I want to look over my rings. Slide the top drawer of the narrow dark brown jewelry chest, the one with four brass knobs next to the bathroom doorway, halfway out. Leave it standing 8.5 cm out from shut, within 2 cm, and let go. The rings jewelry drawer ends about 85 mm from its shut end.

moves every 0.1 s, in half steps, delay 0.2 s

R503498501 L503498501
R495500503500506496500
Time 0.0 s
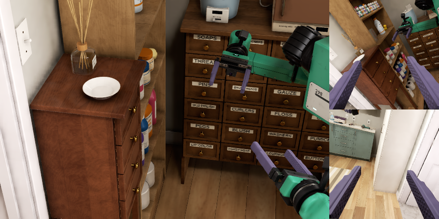C536 R545719578474507404404486525080e626732611 L557693479472507596588543522080e637719447

R481504508499516489500
R470510512497524486500
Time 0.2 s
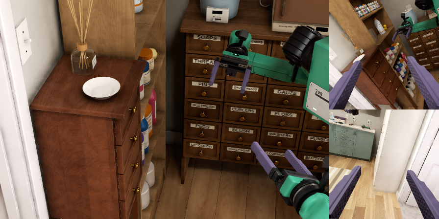C536 R544719579473507404404487526080e626732611 L557693479472507596588543522080e637719447

R463512515497528481500
R457512516498530479500
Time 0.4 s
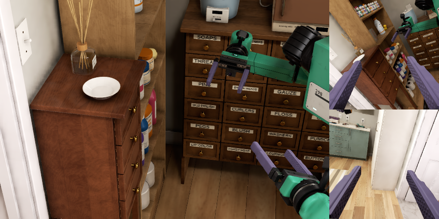C536 R541720579467508406406492533080e627731611 L557693479472507596588543522080e637719447

R455514517499532480500
R455514517497532481500
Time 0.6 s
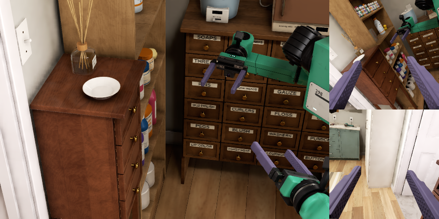C536 R537721581457510410410499543080e628731610 L557693479472507596588543522080e637719447

R457514516497530481500
R459514517499530480500
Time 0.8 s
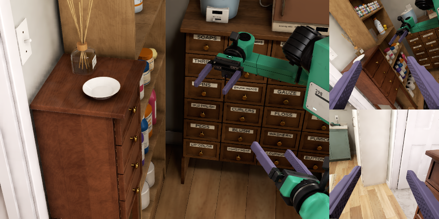C536 R531723583448512416416506553080e628731609 L557693479472507596588543522080e637719447

R459516517499532480500
R457516516496532480500
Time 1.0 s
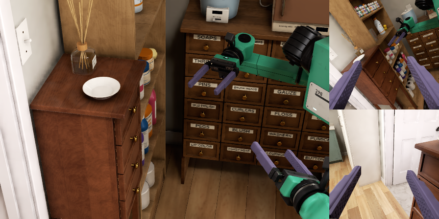C536 R526725584440516422423513562080e629731609 L557693479472507596588543522080e637719447

R458516518496532480500
R459516517499530480500
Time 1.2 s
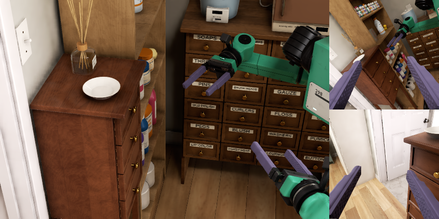C536 R522727586432520429432520571080e629731609 L557693479472507596588543522080e637719447

R459518517499530480500
R459518517498532479500e485500515
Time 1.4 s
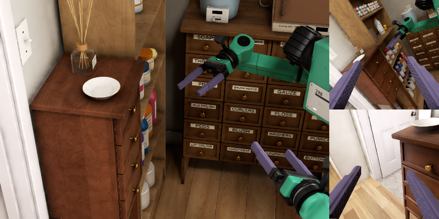C536 R517729588426525437442526578080e629730610 L557693479472507596588543522080e637719447

R459518517498532479500e480502518
R461516516499530480500e475498525
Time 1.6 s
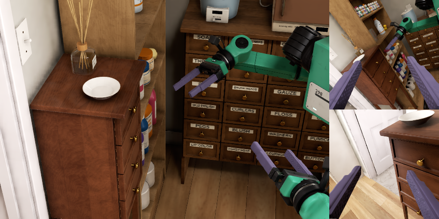C536 R512731590422530445454531583080e628729613 L557693479472507596588543522080e637719447

R463518515499530480500e468502521
R461518516499530480500e462504523
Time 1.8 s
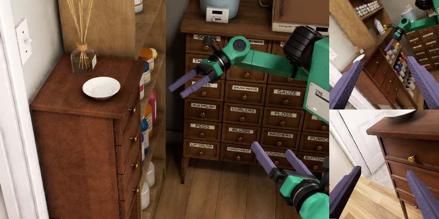C536 R507733592419536454466535588080e626729614 L557693479472507596588543522080e637719446

R463518515498530479500e455502526
R466518516498532479500e450504525
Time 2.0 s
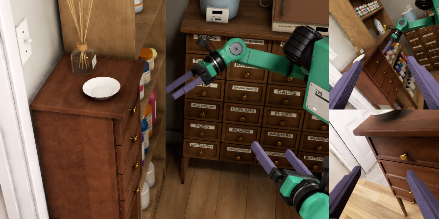C536 R503735593417542463479537590080e623730617 L557693479472507596588543522080e637719446

R469518514498532479500e447508519
R477514512498528483500e450506513
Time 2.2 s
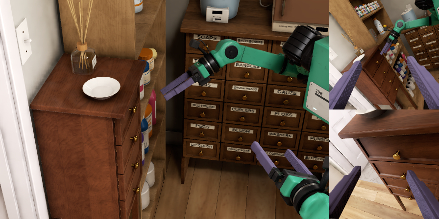C536 R498737595417549472492539592080e617730619 L557693479472507596588543522080e637719447

R485508510497522486500
R492504506499514489500
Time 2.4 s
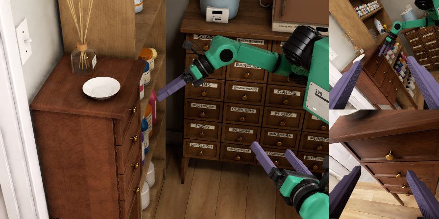C536 R495739596418554481506541591080e611731622 L557693479472507596588543522080e637719447

R497500504500506496500
hold
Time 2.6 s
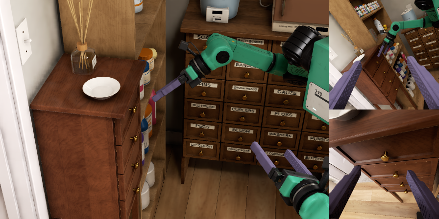C536 R493740597420558486514541590080e607731623 L557693479472507596588543522080e637719446

hold
hold
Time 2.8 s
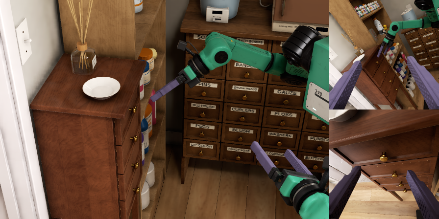C536 R493741597420559488516541590080e605731623 L557693479472507596588543522080e637719446

hold
hold
R504498500
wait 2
R503498501
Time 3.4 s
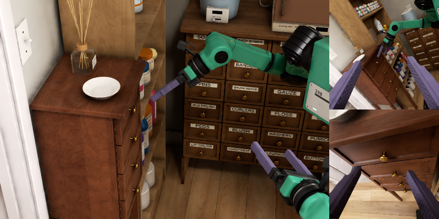C536 R493741597420559488516541590080e606731623 L557693479472507596588543522080e637719446

hold
R497502499500500500489
R480514497
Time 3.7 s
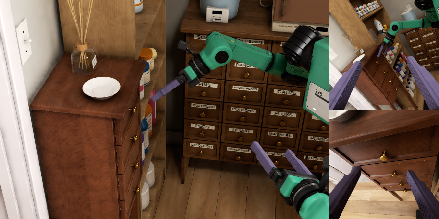C536 R493740597420559488516541590080e606731623 L557693479473507596588543522080e637719446

R462526493500502500475
R451536492
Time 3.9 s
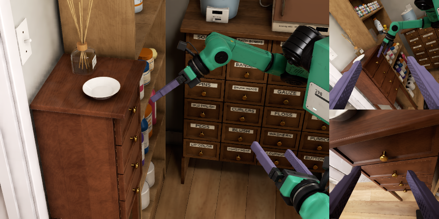C536 R492741597420559488516541590080e605732623 L557693479472507596588543522080e637719446

R448538492501500502492
R457532491
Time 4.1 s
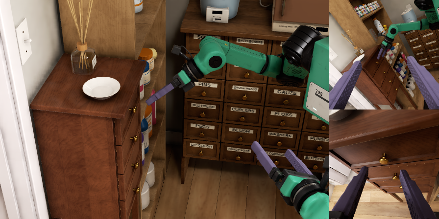C536 R487745596420559488517541590055e602732623 L557693479472507596588543522080e637719446

R468522495500500500497
R480514497
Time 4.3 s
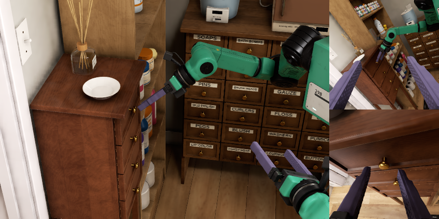C536 R481749595420559488517540590047e597733622 L557693479472507596588543522080e637719446

R488508499
R496502500
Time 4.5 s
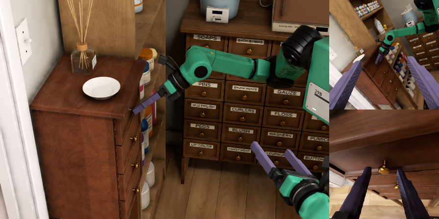C536 R477752595420559488517540590044e593734622 L557693479472507596588543522080e637719446

hold
hold
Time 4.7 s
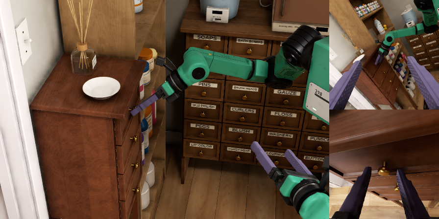C536 R476753594420559488517540590044e592734621 L557693479472507596588543522080e637719446

R503498501501500502460
R503498501500500500460
R502498499500500500460
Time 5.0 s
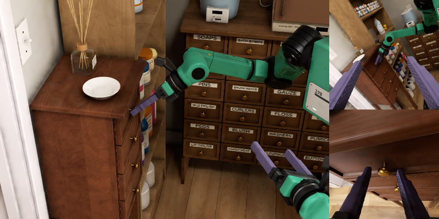C536 R476753594420559488517540590044e592734621 L557693479472507596588543522080e637719446

hold
R503498501500500500479
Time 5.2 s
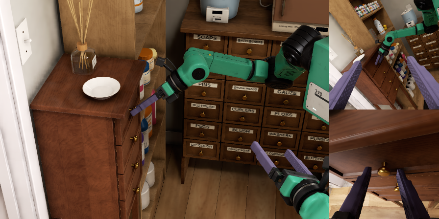C536 R476753594420559488517540590044e592734621 L557693479472507596588543522080e637719446

hold
R506498499
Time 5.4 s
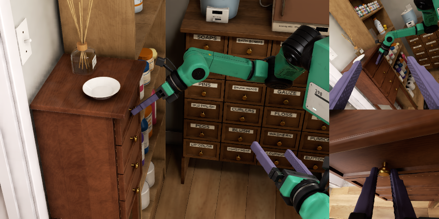C536 R476753594420559488517540590021e592734621 L557693479472507596588543522080e637719446

R517498498
R534498495
R553498492
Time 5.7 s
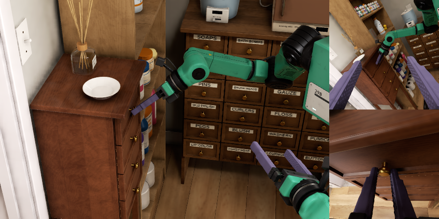C536 R477753594420559489517540590021e592734621 L557693479473507596588543522080e637719446

R564498488
R569498488
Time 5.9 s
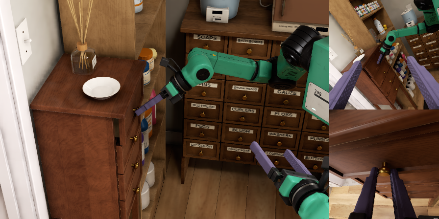C536 R481753594420559489517540590021e595734621 L557693479473507596588543522080e637719446

R562498489
R548498492
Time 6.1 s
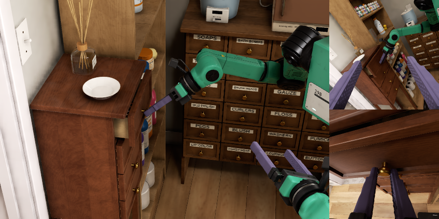C536 R488753592420559489517540590021e602734620 L557693479473507596588543522080e637719446

R533498494
R517498498
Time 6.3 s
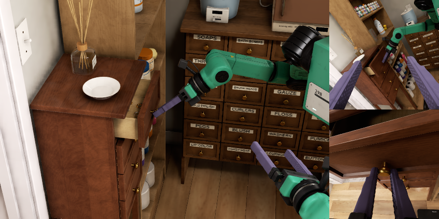C536 R494753591420559489517540590021e609734619 L557693479473507596588543522080e637719446

hold
hold
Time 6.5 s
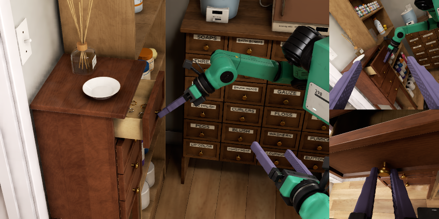C536 R497753591420559489517540590021e612733619 L557693479473507596588543522080e637719446

R504498500500500500523
hold
hold
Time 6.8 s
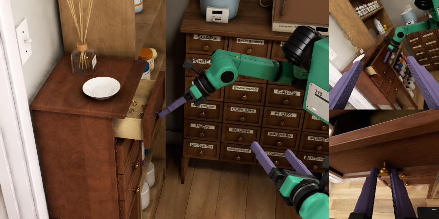C536 R497753591420559489517540590021e613733619 L557693479473507596588543522080e637719446

hold
R504500500498500501520
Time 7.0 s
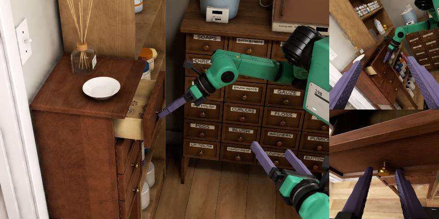C536 R497753591420559489517540590044e613733618 L557693479473507596588543522080e637719446

R520500503
R538498507500500500516e539482502
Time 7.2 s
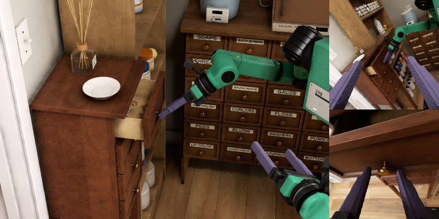C536 R497752591420559489517540590059e613733618 L557693479472507596588543522080e637719446

R552498508e554474499
R557498508e564480479
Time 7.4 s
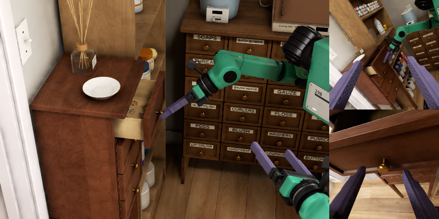C536 R500753591420559488517541590078e615733618 L557693479473507596588543522080e637719446

R549498508e557490463
R535500506e542496464
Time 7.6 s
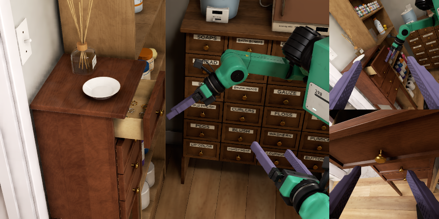C536 R506753592420559489517540590080e621730618 L557693479473507596588543522080e637719446

R517500502e521500480
hold
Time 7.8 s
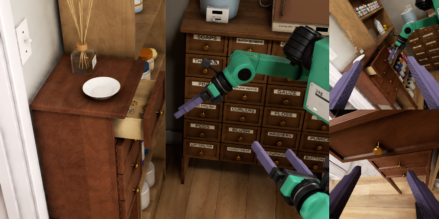C536 R511752592420559489517540590080e628728614 L557692479473507596588543522080e637719446

hold
hold
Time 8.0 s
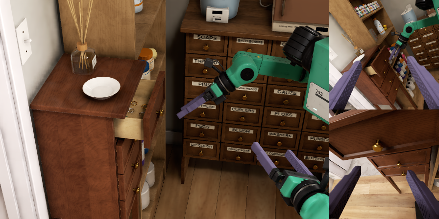C536 R512752592420559489517540590080e631728611 L557693479473507596588543522080e637719447

hold
hold
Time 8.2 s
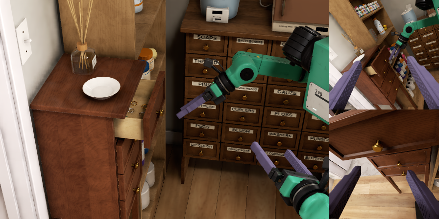C536 R512753593420559489517540590080e631728611 L557693479473507596588543522080e637719446

hold
hold
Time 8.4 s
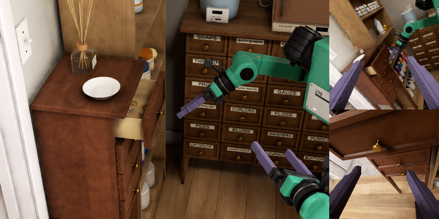C536 R512752593420559489517540590080e631728611 L557693479473507596588543522080e637719446

hold
hold
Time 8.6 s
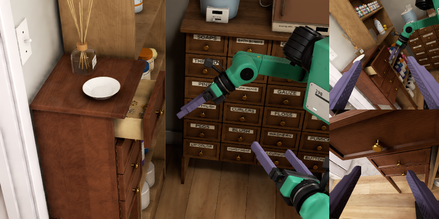C536 R512753593420559489517540590080e631728611 L557693479472507596588543522080e637719446

hold
hold
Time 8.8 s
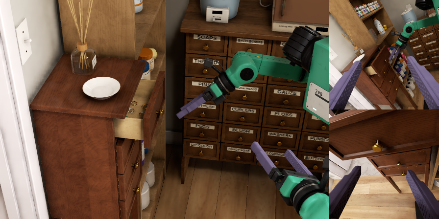C536 R512753593420559489517540590080e631728611 L557693479472507596588543522080e637719446

hold
hold
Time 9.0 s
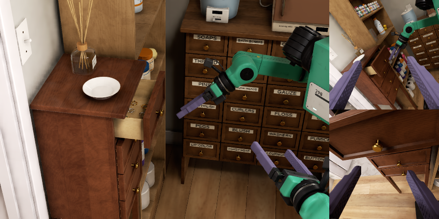C536 R512753593420559489517540590080e631728611 L557693479472507596588543522080e637719446

done
